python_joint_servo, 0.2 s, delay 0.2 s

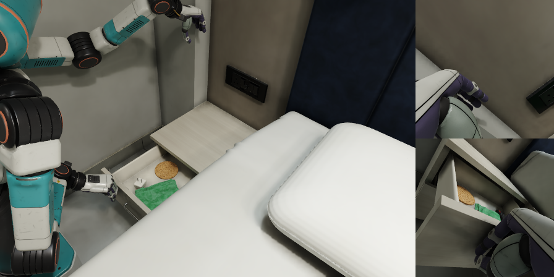R joints 3 11 -55 104 -64 -82 94, 337 -40 51, 22 -13 -97, 84 -49 25, 0, tips 15 44 122, 21 54 121, 4 49 122, -13 52 120, -28 54 107. L joints 92 3 -37 77 11 -87 36, 819 1 513, 26 0 -97, -97 0 -26, 59, tips 15 -10 122, 21 -85 123, 4 -85 123, -13 -86 120, -27 -87 105. Torso joints 37. Camera 28 -778 1035, 55 48 -69, 69 -73 4
right.servo_j([0.052, 0.196, -0.954, 1.814, -1.118, -1.439, 1.642])
right.gripper.move(0.000)
right.move_thumb(0.015, 0.044, 0.122)
right.move_index(0.021, 0.054, 0.121)
right.move_middle(0.004, 0.049, 0.122)
right.move_ring(-0.013, 0.052, 0.120)
right.move_little(-0.028, 0.054, 0.107)
left.servo_j([1.614, 0.044, -0.653, 1.336, 0.192, -1.527, 0.621])
left.gripper.move(0.059)
left.move_thumb(0.015, -0.010, 0.122)
left.move_index(0.021, -0.085, 0.123)
left.move_middle(0.004, -0.085, 0.123)
left.move_ring(-0.013, -0.086, 0.120)
left.move_little(-0.027, -0.087, 0.105)
torso.move(0.037)

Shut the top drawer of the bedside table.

right.servo_j([0.171, 0.157, -0.932, 1.709, -1.138, -1.410, 1.646])
right.gripper.move(0.001)
right.move_thumb(0.015, 0.048, 0.120)
right.move_index(0.021, 0.053, 0.120)
right.move_middle(0.004, 0.050, 0.122)
right.move_ring(-0.013, 0.053, 0.120)
left.servo_j([1.613, 0.044, -0.653, 1.335, 0.193, -1.526, 0.621])
left.gripper.move(0.060)
left.move_middle(0.004, -0.084, 0.123)
